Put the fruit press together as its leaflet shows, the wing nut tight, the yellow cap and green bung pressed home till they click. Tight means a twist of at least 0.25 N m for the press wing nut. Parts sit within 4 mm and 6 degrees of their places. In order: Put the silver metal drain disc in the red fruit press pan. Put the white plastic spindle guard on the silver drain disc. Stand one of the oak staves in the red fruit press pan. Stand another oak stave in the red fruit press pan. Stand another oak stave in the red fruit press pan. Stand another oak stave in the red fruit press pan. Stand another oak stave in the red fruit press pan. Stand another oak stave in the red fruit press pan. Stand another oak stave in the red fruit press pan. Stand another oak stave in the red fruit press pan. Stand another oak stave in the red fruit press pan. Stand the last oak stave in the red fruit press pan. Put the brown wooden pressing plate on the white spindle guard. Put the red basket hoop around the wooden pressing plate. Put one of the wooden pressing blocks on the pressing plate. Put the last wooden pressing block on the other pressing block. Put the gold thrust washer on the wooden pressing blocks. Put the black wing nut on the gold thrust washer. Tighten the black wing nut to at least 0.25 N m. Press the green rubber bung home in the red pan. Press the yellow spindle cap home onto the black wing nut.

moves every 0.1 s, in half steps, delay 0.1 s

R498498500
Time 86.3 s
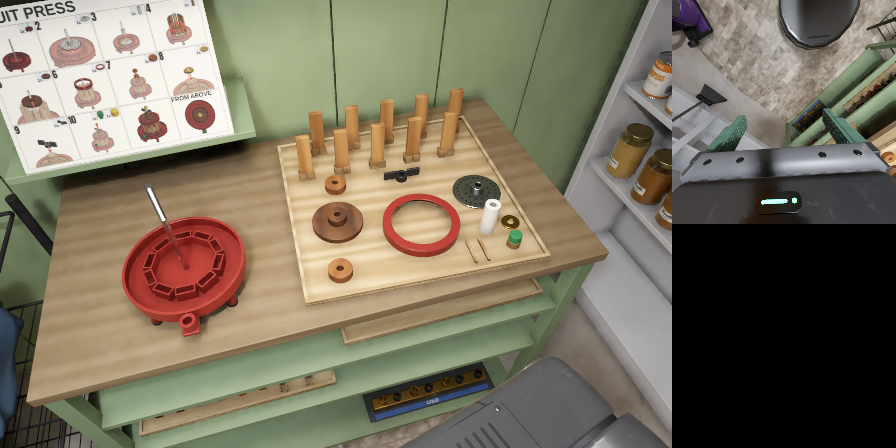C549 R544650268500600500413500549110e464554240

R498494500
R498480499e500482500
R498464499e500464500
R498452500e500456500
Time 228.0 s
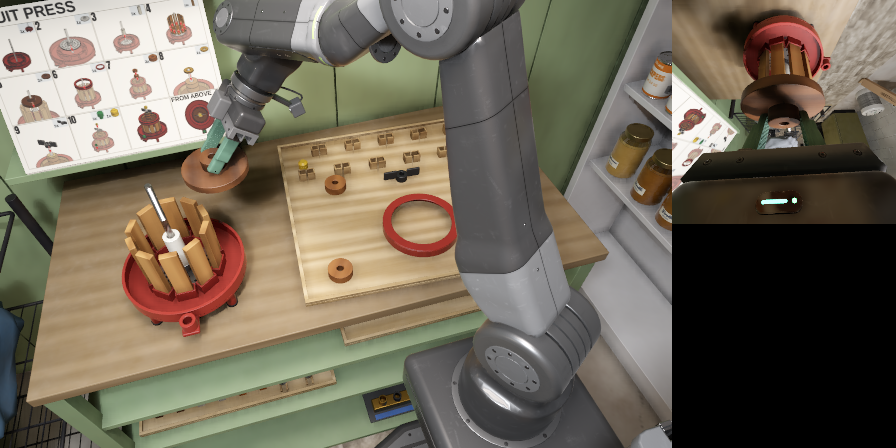C549 R438633407441577476538500407043e524544356

R413456458499496502500
R425482463
R439506469
R466522482
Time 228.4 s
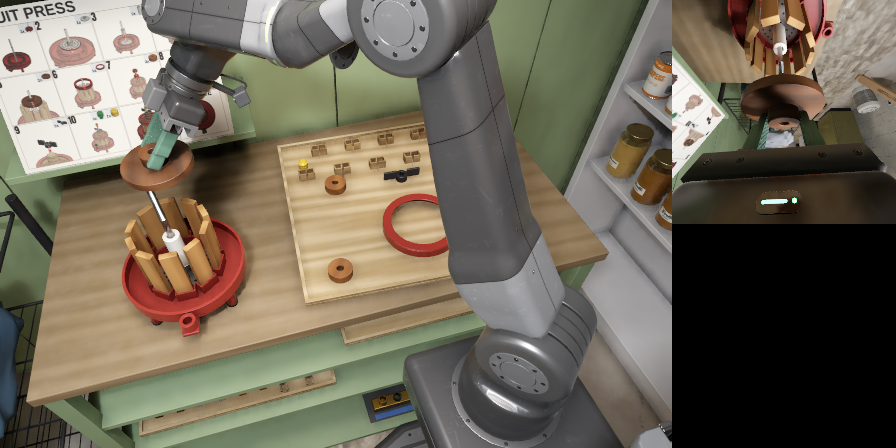C549 R419624399442577474540499409043e517546353

R491528495
R503518499
hold
hold
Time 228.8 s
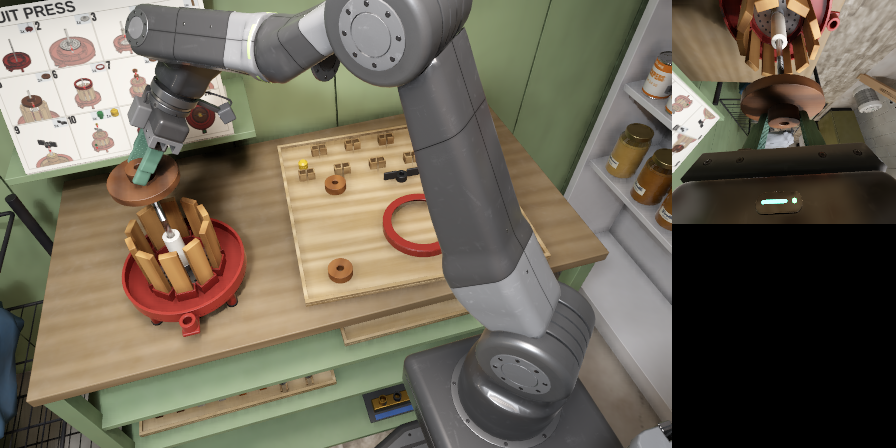C549 R414629397441577474540500409043e513548354

hold
hold
hold
R505496499
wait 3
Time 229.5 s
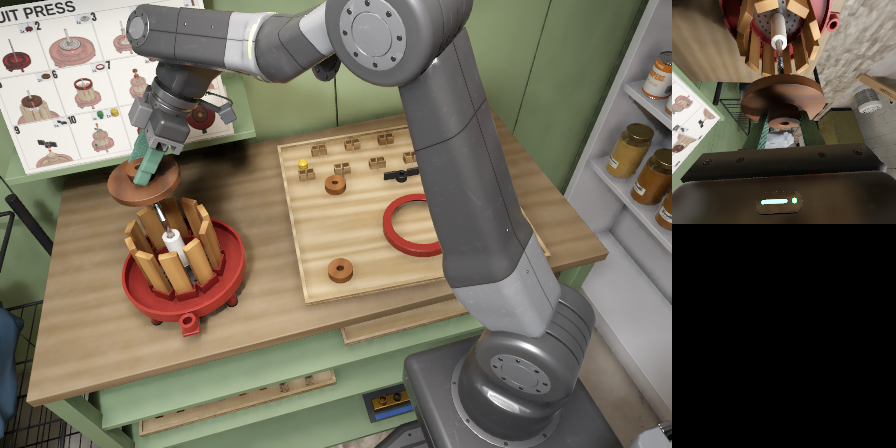C549 R415629397441577474540500409043e513548354

hold
R501500498
R501504498
R503506499
R504508498
R504510498
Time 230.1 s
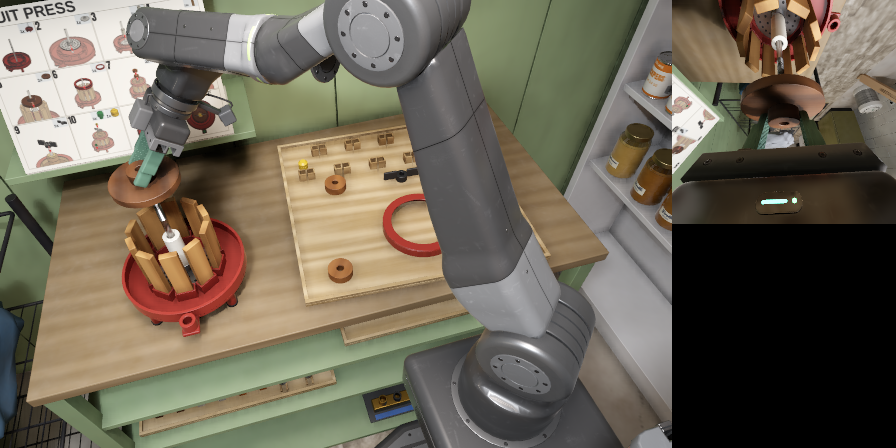C549 R414631397441577474540500409043e513548354

R503510499
R503508499
R504506498
R504502498
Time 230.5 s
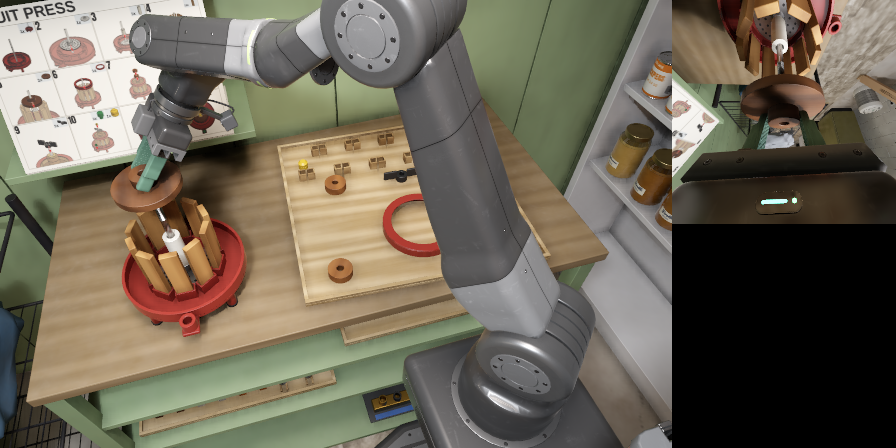C549 R414633397441577474540500409043e512549355

hold
hold
R503524499
R503552499
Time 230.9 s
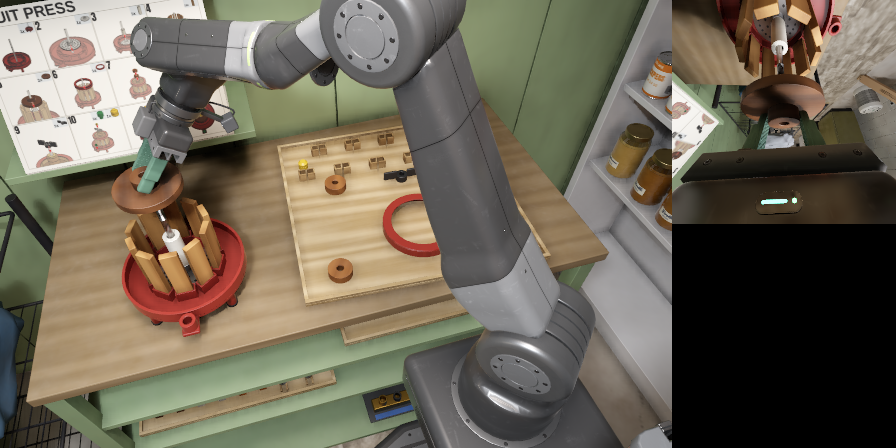C549 R415634397441577474540500409043e512549355

R503578499
R504590498
R503590499
R503580499
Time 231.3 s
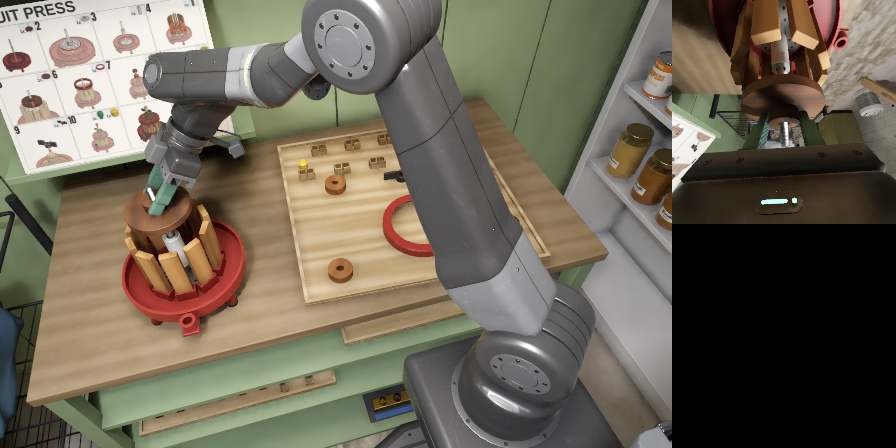C549 R414650397441577474540500409043e507553358

R504556498
R504532498
R504512498
hold
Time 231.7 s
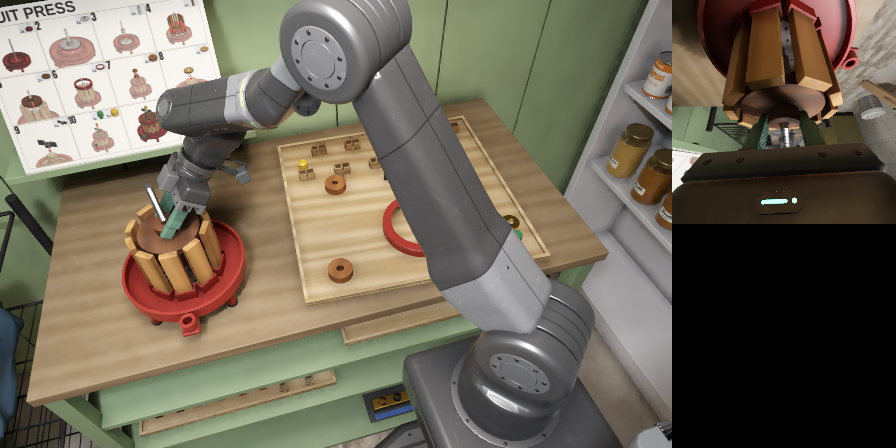C549 R414663397441577474540500409043e502558362

hold
hold
hold
R503500499500500500515
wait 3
